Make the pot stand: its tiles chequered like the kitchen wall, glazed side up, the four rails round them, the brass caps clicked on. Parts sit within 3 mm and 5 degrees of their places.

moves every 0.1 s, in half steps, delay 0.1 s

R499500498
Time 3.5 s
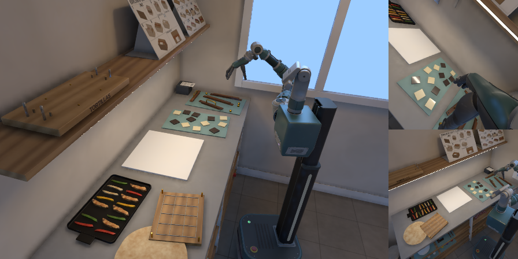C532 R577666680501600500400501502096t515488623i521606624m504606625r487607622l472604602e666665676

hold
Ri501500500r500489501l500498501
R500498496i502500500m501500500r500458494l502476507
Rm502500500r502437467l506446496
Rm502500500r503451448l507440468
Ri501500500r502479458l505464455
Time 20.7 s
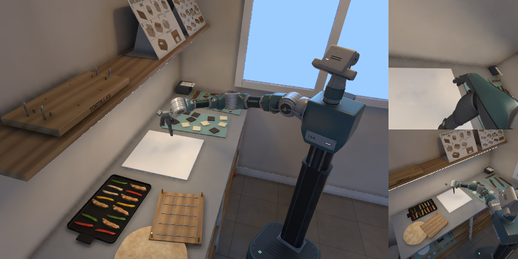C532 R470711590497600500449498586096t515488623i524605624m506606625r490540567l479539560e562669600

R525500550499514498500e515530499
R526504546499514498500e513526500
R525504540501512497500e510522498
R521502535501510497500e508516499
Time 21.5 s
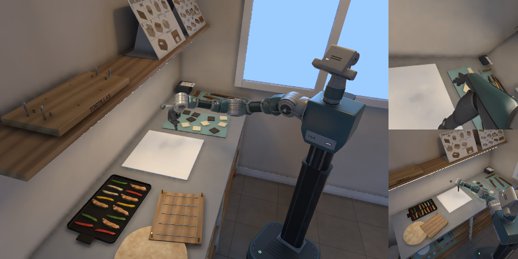C532 R477712607500600500464500593096t515488623i524605624m506606625r490540567l479539560e568680601

hold
hold
R504498500
R506498504t500504501i500493501m500496500e499488498
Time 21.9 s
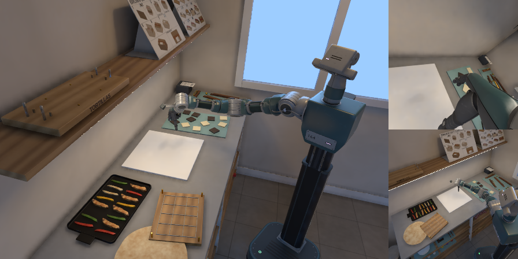C532 R478712607500600500464500593096t515488623i524605624m506606625r490540567l479539560e568680601

R507502514t500510501i500487501m500490500
R512510527500500500500t500511501i500486500m500488500
R518520542t500513500i500489500m500488500
R522522558500502500500t500511500i500495500m500489500
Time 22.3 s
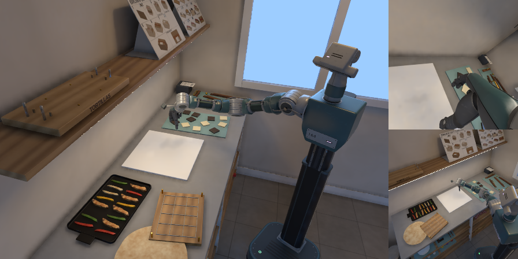C532 R479714611500600500464500593079t515499624i524590625m506595625r490540567l479539560e570680601

R529528572500504500500t500505500i500496500m500495500
R533532584500504500500i500499500m500499500
R533534588503504501500t500505500i500497500m500498500r500500499
R533536588503506501500t500501500i500499500m500499500
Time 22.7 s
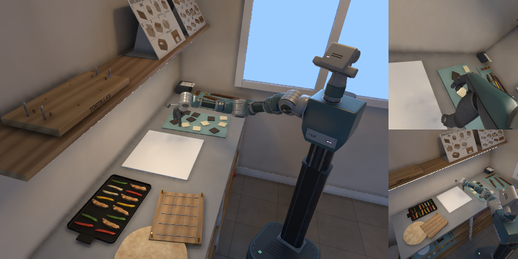C532 R484720628500600499466501594066t515506624i524586625m506588625r490540567l479539560e576683605

R533538588t500503500i500498500m500498500e518502515
R531536584500504500500t500499500i500501500e514496514
R529536577500504500500e507496508
R524534566501504502500i500501500e501496504
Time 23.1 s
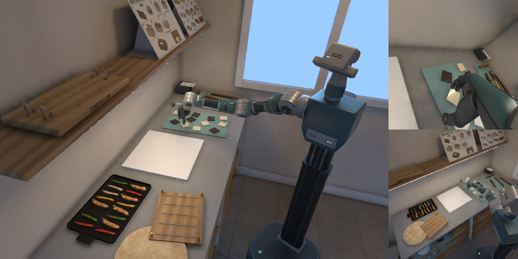C532 R489727644500600500469500595062t515509624i524585625m506586625r490540566l479539560e581684608

R521530552
R517526541502502499500
R513526529502502499500
R509522518
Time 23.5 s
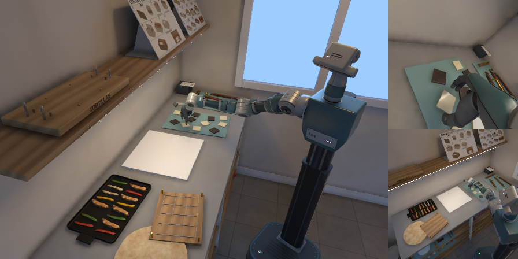C532 R494735658500600500471501596063t515508624i524585625m506586625r490540566l479539560e582684609

R506518511
R503512503
R504506499
R503504497
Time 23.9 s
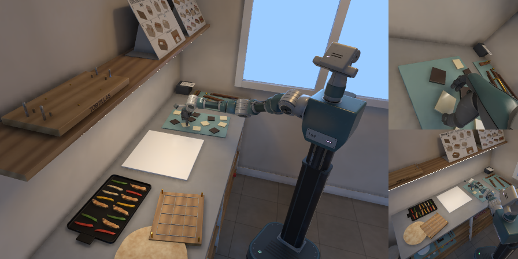C532 R494739660500600500471500596063t515508624i524585625m506586625r490540566l479539560e582684608

R503502497
hold
hold
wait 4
R504500500
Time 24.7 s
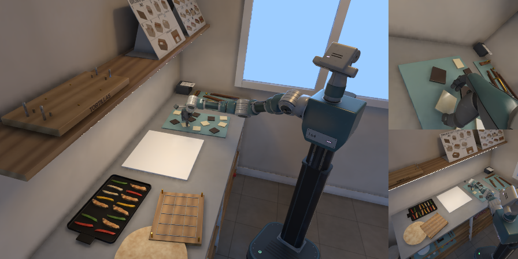C532 R494740660500600500471500596063t515508624i524585625m506586625r490540566l479539560e582685608

R507500502
hold
hold
hold
R502504495e488486490
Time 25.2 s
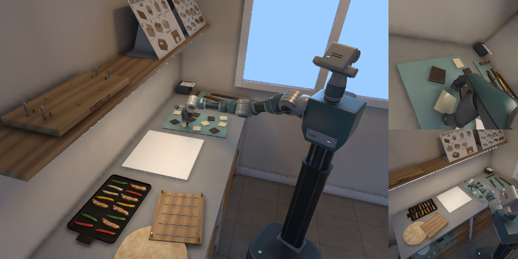C532 R495740661500600500471500596063t515508624i524585625m506586625r490540566l479539560e582685608

R504510492
R503514490
R504516492
R503510497
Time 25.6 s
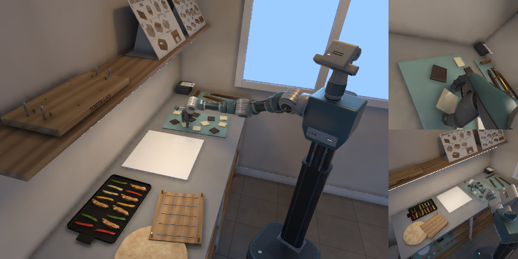C532 R495741660500600500471500596063t515508624i524585625m506586625r490540566l479539560e582684607

R503506497
hold
hold
R504504499
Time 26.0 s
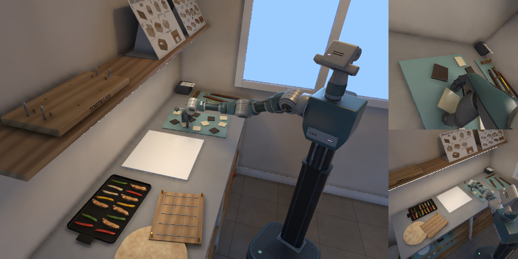C532 R495743660500600501471499596063t515508624i524586625m506586625r490540566l479539560e581684606

hold
Rt499501500
Rm501500501
hold
Rt500505500i500495500m500495501
R503500497m500495500
R505498496t500505500i500495500m500495500
R505498496t500504500i500495500m500495500
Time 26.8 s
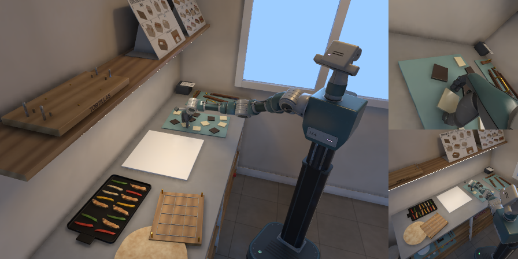C532 R495743660500600501471499596059t515510624i524583625m506585625r490540566l479539560e581684606

Rt500504500i500495500m500495500
Rt500504500i500495500m500495500
R503498497t500499500i500501500m500495500
Rt500504500i500499500m500499500
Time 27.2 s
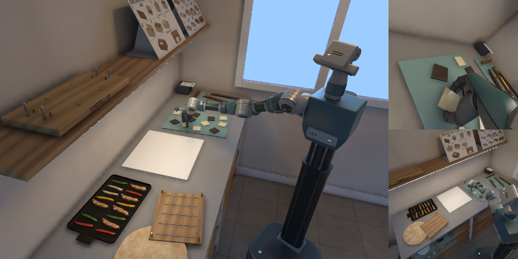C532 R495743660500600500471500596050t515513624i524578625m506579625r490540566l479539560e582684607

Rt501510499i500496499m500498499r500501498l500500498
Rt501515498i499493499m500496499r500500497
R503492497m500495499r500500497l501500497
R502480493t501514498i499492499m500493499r500500497
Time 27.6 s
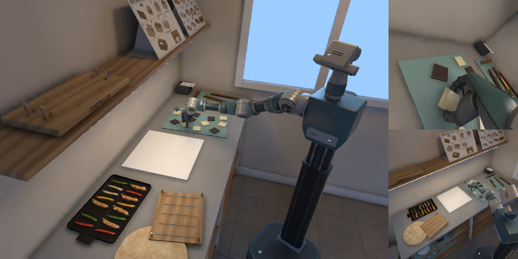C532 R495743660500600500471500596048t515515624i524577625m507578625r490540564l479539558e582684607

R501466485500498500500r500500497l501500498
R501450474501494502500r500500497l500500498
R500444455501490502500
R497446429501486502500t500513498r500501497l500500498
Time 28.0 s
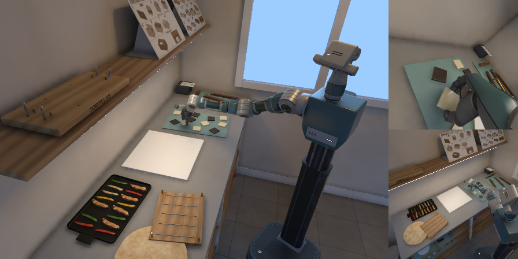C532 R495735656499600501469499595047t515515624i524577625m507578625r490540560l479540555e584684608

R493458407501482502500
R491474395500482500500r500501498l500501498
R491488388498480501500e504512492
R490496386499480503500i500493499r500501498l500501498e504512492
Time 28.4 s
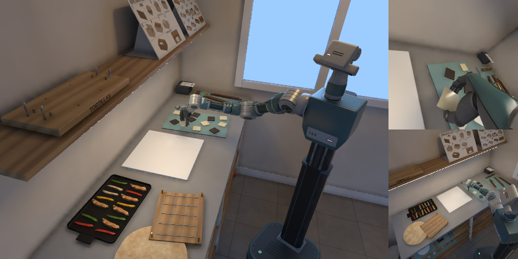C532 R493728636498600501457498590047t515515624i524577625m507577625r490541558l479540553e589688609

R492498386499478503500
R492500386499478503500
R491498388501478502500t501514498r499502499l500501500
R491498388501478502500e484506487
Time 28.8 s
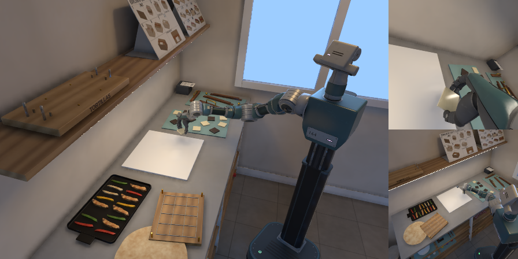C532 R491728612496600501443497582047t515515624i524577625m507577625r490542556l478541551e590691607

R491498388499476503500e482502487
R491498388499476503500
R491498390499476503500
R493498389499476503500
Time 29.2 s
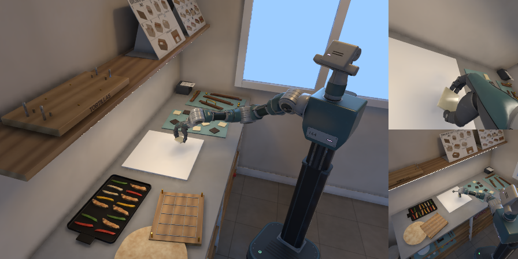C532 R489728588495600501430496571047t515515624i524577625m507577625r490543556l478542551e587693603

R493498389497476503500
R493498389497476503500e469500475
R491498390499476503500e464498473
R491496390499476503500e464500466
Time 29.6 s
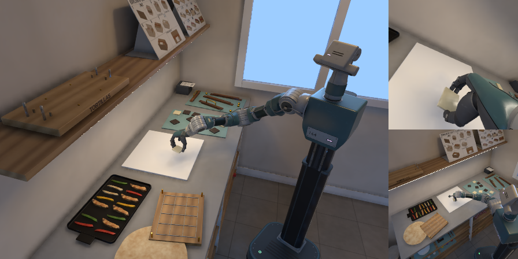C532 R487728565493600499419495558047t515515624i524577625m507577625r490543556l478542551e581694598

R492496388497476503500
R493498389497476503500
R493498389499476503500
R493496389499478503500
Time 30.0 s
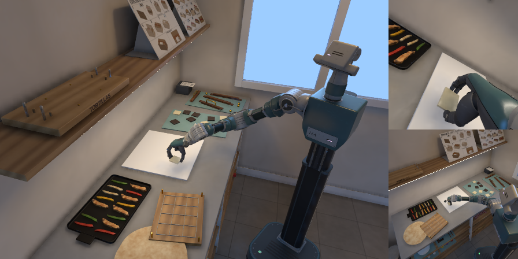C532 R485728541491600497410494543047t515515624i524577625m507577625r490543556l478542551e574695589

R493496389497478503500
R494498391497478503500
R494498391499478503500t502514498m499493498
R493496389499480503500
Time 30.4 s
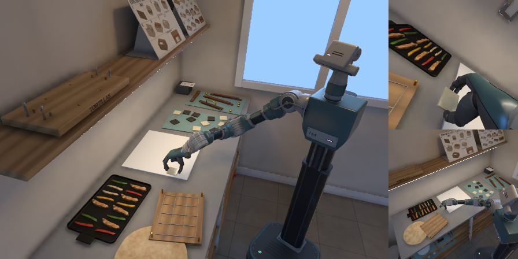C532 R483728517491599495404492528047t515515624i524577625m507577625r490543556l478542551e568697576

R493498394497482503500
R494500404497482503500e481498439
R497504418499484503500
R498508432498488501500
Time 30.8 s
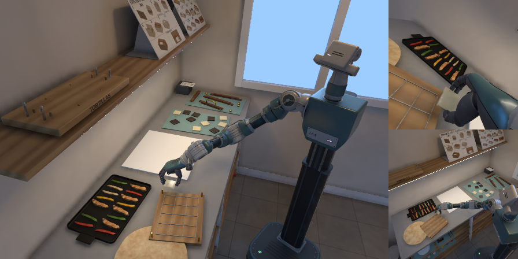C532 R481728498490599493402492516047t516515624i524577625m506577625r490543556l478542551e563698561

R499514445498492501500
R500516460499494503500
R500516472499496503500
R502514482
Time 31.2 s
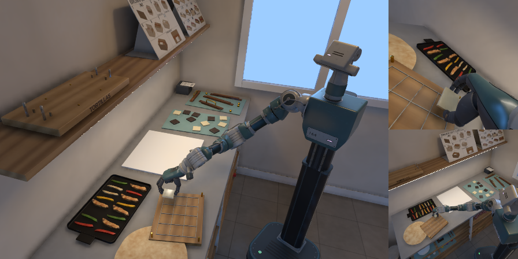C532 R480732485490599492401491509047t516515624i524577625m506577625r490543556l478542551e562698551

R503512490
R503508497
R503504501
hold
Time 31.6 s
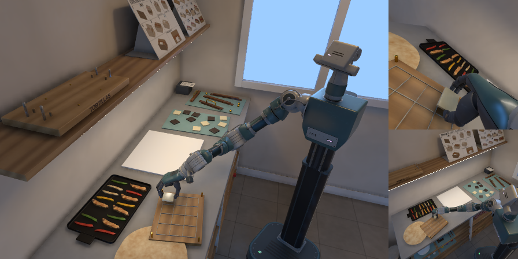C532 R480734483490599491401490508047t516515624i524577625m506577625r490543556l478542551e563699549

R503500501
hold
Rt500514498i499493499
hold
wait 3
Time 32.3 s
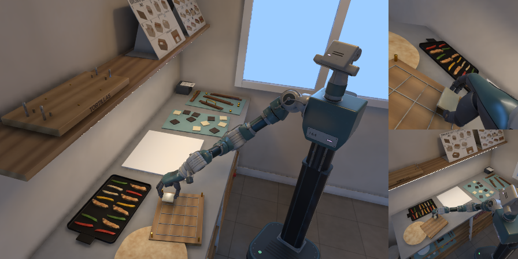C532 R480735483490599491401491509047t515515624i524577625m506577625r490543556l478542551e563699549

R503498503
hold
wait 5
R504498505497498499500
R505502509495498498500
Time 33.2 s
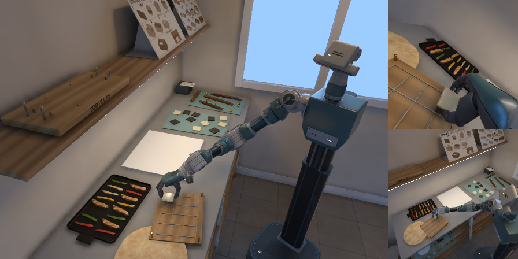C532 R480735483490599491401491509047t515515624i524577625m506577625r490543556l478542551e563699550

R505514509496498500500
R506522504t499514498
R504520500
R504510499
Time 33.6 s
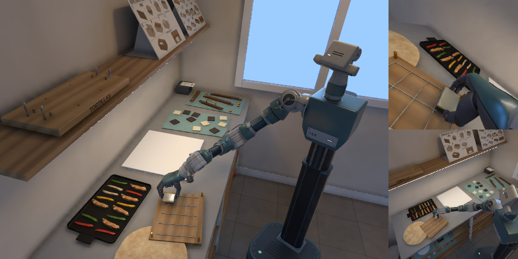C532 R480738484491599488401492507047t515515624i524577625m506577625r490543556l478542551e564700552

R505504502
R509500507
R512498508
R511498507
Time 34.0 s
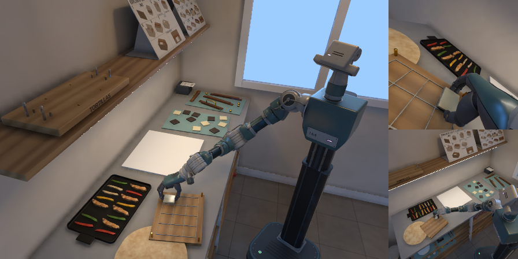C532 R481740485491599488401491507047t514515624i524577625m506577625r490543556l478542551e565701552

hold
hold
hold
hold
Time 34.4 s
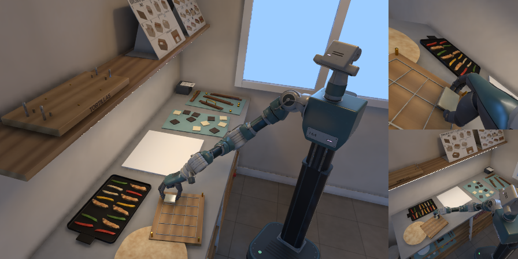C532 R482740485491599488401491507047t515515624i524578625m506578625r490543556l478542551e565701553

R505500502
hold
hold
R504498500
hold
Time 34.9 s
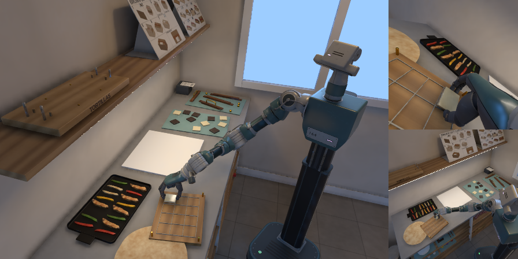C532 R482740486491599488401491507047t515515624i524578625m506578625r490543556l478542551e565702554

hold
R504500499t500510499i499494500m500495499
R501500497t500503500i500498500m500498500
Rt500499500i500501500m500501500
Rt500499500i500501500
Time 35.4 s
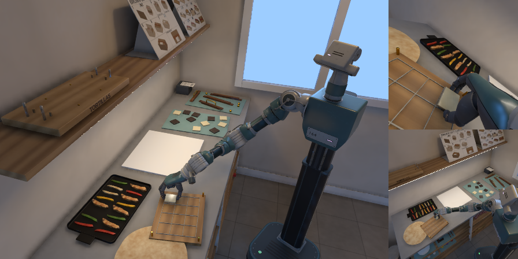C532 R482740486491599488401491507048t515515624i523578626m506578625r490543556l478542551e565702553

Rt500499500i500502500m500502500
Rt500498500i500503500m500502500
Rt500495500i500506500m500506500r500499501l500499501
Rt500495500r500499502l500500503
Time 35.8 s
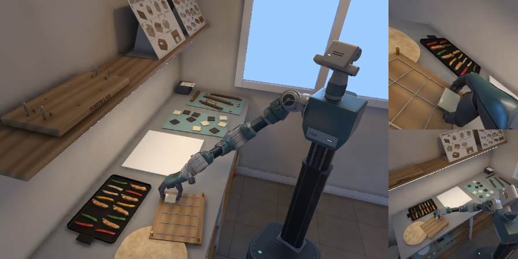C532 R482740485491599488401492507053t515513624i524580625m506580625r490543556l478542551e565702553

Rr500498506l501498505
R503492503r500499504l501499503
R505480507r500497504l501498504
R507468514500502500500r500498504
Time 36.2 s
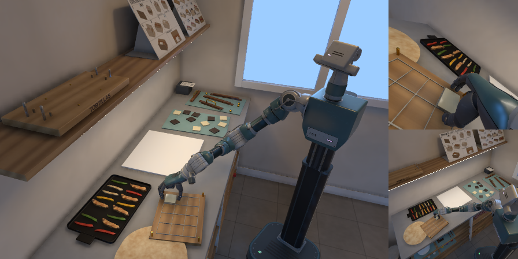C532 R482740485491599488401491507062t515508624i524585626m506585625r490541561l478540555e565701553

R512456527500506500500l501499503
R517454547501510497500
R524460576501516497500r500501501l500500501e503490561
R531472595502520499500r500501501e512492579
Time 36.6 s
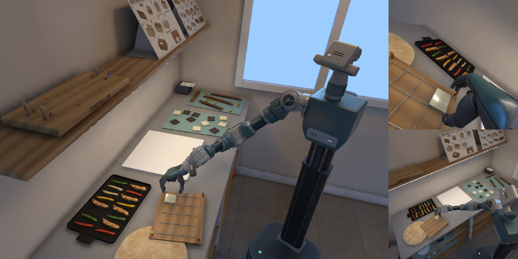C532 R484732491491599489401492511062t515508624i524585626m506585625r490539565l479539559e565700559

R535486606502522499500r500501501
R536494608501522497500
R536498608501522497500
R534500609503524497500
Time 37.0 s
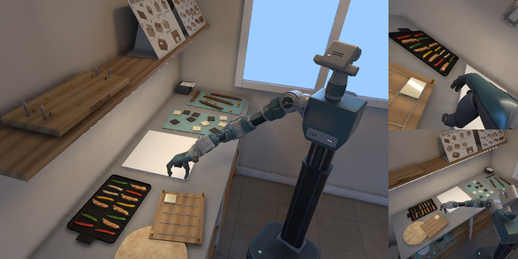C532 R490728510490599491403492524062t515508624i524585626m506585625r490540566l478539559e570699576

R534502609503526497500
R536500608501526497500
R537500610501526497500e549488563
R537500610503526497500
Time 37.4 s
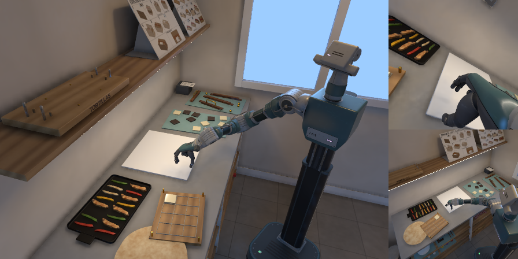C532 R497728536490599494410494543062t515508624i524585626m506585625r490540566l478539559e579698591

R534500609503526497500
R535500606501526497500
R536500608501528497500
R536500608503528497500e555498533
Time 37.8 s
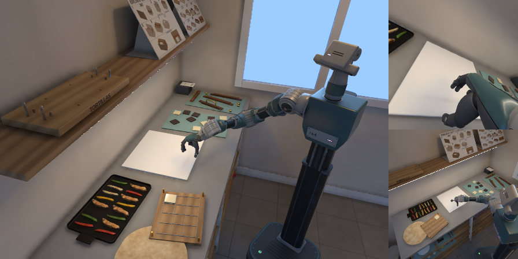C532 R504728560491600496420495559062t515508624i524585626m506585625r490540566l478539559e591697601

R534500609503528497500e552494530
R534500609501528497500e551496524
R535502606501528497500e549498518
R535500606501528497500e544498516
